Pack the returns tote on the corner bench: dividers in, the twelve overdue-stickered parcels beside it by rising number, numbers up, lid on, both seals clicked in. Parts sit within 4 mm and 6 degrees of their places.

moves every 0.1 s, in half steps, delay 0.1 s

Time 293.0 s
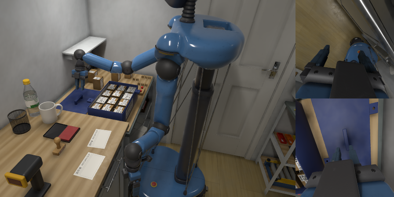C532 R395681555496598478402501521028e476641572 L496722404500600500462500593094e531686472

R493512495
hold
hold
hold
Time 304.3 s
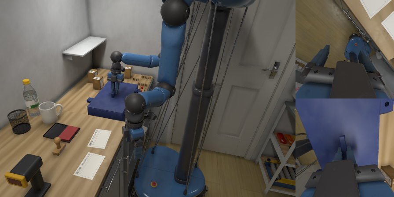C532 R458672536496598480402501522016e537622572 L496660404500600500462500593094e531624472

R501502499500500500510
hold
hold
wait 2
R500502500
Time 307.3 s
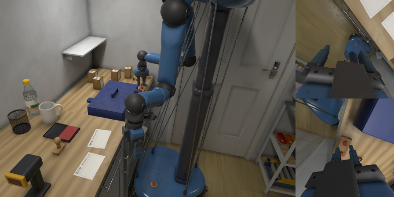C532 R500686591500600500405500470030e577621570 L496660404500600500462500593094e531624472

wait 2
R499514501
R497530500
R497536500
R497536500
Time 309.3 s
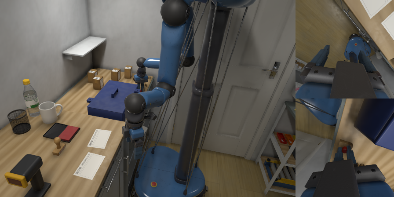C532 R499698591500600500405500470016e575621571 L496660404500600500462500593094e531624472

R499452499
R493444495
R480428483
R463416471501500499500
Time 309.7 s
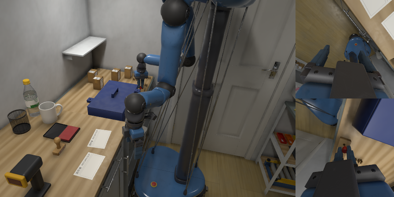C532 R499688591500600500405500470016e576621571 L496660404500600500462500593094e531624472

R449414460
R439420452501500499500
R437438447
R435458442
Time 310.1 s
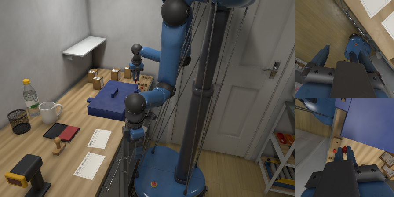C532 R489670583500600502405501470016e567623576 L496660404500600500462500593094e531624472

R427476433497500500500
R418486423
R413490420
R411490418499502501500
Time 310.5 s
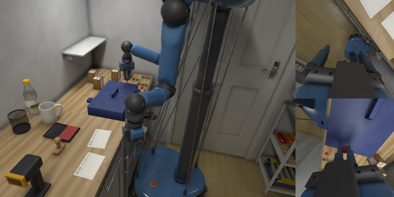C532 R473663568501600501405501470016e549624576 L496660404500600500462500593094e531624472

R413492420
R414494421499500501500
R414494418
R416492417
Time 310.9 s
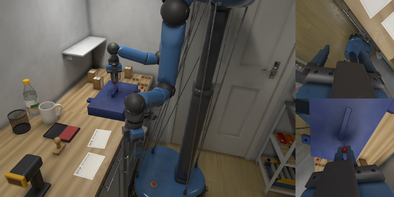C532 R451662548501600501404501471016e523618568 L496660404500600500462500593094e531624472

R417492419499498501500
R422492425
R429494432
R437500438
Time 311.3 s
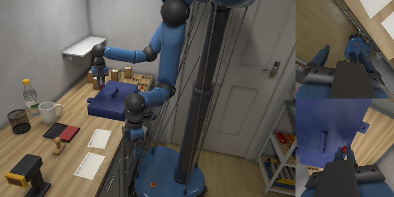C532 R435660532501600501405501470016e509610560 L496660404500600500462500593094e531624472

R448508450
R458514462
R473518476
R485518486
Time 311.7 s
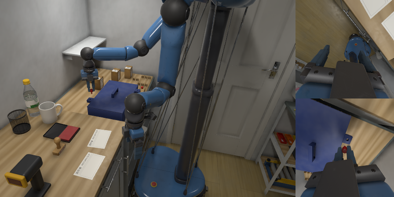C532 R423662520501600501405501470016e495598551 L496660404500600500462500593094e531624472

R493510495499500501500
R499502499
hold
hold
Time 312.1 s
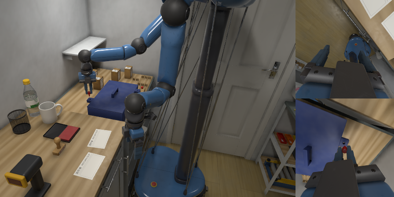C532 R422664519500600500405500470016e494597551 L496660404500600500462500593094e531624472

hold
R501510499
R502522496
R500524497
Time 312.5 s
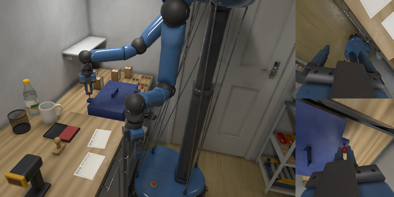C532 R422666518500600500405500470016e494596550 L496660404500600500462500593094e531624472

R500522500
R500520500
R500518500
R500516500
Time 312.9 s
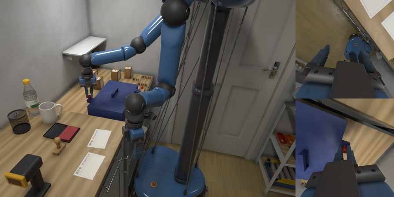C532 R422670518500600500405500470016e493595550 L496660404500600500462500593094e531624472

R499518499
R497518500
R497516500
R496518498
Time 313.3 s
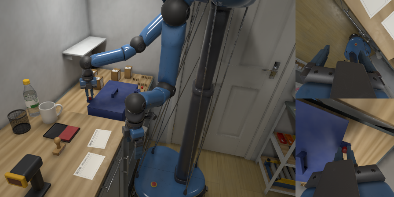C532 R422673518501600500405501470016e492594550 L496660404500600500462500593094e531624472

R496522498
R496526498
R496530498
R496532498
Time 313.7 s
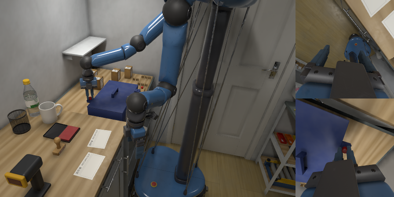C532 R423674519500600500405500470016e491593549 L497660404500600500462500593094e531624472

hold
hold
hold
R496510498
R496498498
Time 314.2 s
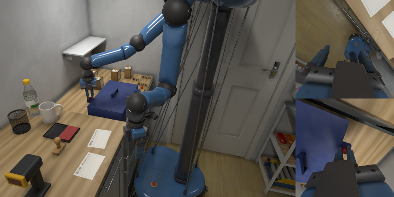C532 R423674519500600500405500470016e492593549 L497660404500600500462500593094e531624472

R495494497
hold
hold
hold
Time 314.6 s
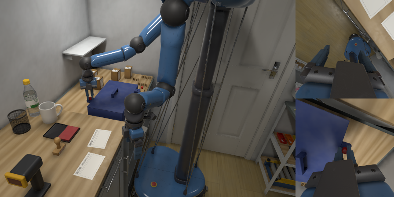C532 R423674519501600500405501470016e493595550 L496660404500600500462500593094e531624472

R495494497499500501510
hold
hold
hold
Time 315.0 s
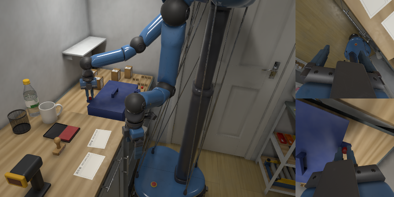C532 R422674518500600500405500470022e493595550 L496660404500600500462500593094e531624472

R501498501
R501484501
R503468503500500500504
R509466510
